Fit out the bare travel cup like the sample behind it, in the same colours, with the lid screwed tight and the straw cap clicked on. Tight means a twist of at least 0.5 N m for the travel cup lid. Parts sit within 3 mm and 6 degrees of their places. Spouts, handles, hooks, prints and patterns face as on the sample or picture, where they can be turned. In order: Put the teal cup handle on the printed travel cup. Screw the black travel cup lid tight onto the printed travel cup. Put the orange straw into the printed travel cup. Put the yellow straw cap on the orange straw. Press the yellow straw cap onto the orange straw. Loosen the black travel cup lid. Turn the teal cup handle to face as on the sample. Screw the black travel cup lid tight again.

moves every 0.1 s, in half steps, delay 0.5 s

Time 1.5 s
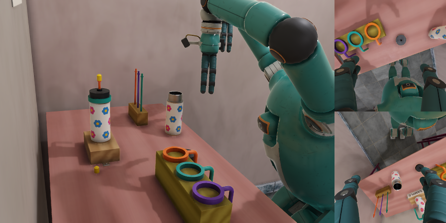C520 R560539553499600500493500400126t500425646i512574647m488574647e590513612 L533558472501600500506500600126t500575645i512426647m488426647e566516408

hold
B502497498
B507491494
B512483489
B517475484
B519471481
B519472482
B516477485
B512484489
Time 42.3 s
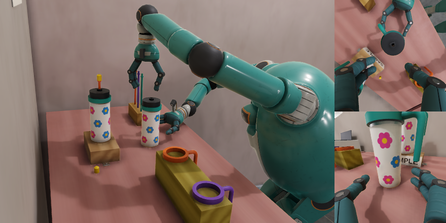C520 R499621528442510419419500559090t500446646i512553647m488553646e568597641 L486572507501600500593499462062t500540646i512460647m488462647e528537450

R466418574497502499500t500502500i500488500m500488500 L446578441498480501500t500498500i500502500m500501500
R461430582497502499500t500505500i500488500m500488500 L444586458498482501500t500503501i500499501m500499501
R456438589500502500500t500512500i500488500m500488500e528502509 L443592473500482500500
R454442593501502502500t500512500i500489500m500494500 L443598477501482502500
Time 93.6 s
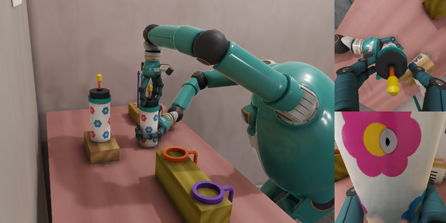C520 R485620507445509417417500555009t500487642i512513642m488512643e548592618 L490587515499600498453498412068t500548646i512463647m488463647e531528454

L499500498500524500500t500465490m500530492
L502502499500538500500
L502502499500548500500
L499502498500552500500e498504497
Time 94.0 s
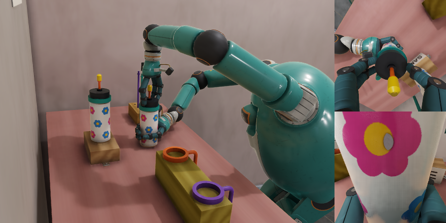C520 R485620507445510417417500555009t500487642i512513642m488512643e548591618 L490587515498600498453497412059t500541645i512466646m488465646e531528454

L499502498500550500500
L500502500500546500500
L500502500500540500500
L500502500500538500500
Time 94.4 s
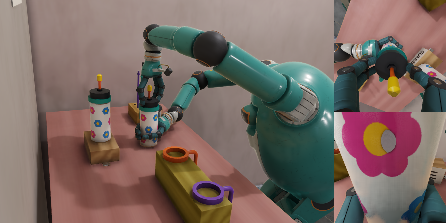C520 R485620507445510417417500555009t500487642i512513642m488512643e548591618 L490588515498600498440497420058t500541645i512466646m488465646e531529453

L499500498500536500500
L497500499499536498500
L498502501499536498500
L500502500500538500500
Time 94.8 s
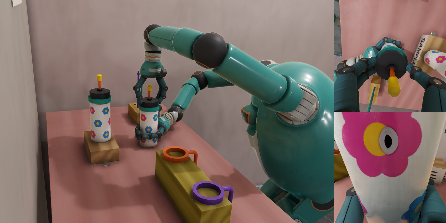C520 R485620507445510417417500555009t500487642i512513642m488512643e548592618 L490588515497600499413497451058t500541645i512466646m488465646e531530452

L500502500500540500500
L500502500500534500500
R500500500500498500500 L500500500500490500500
hold
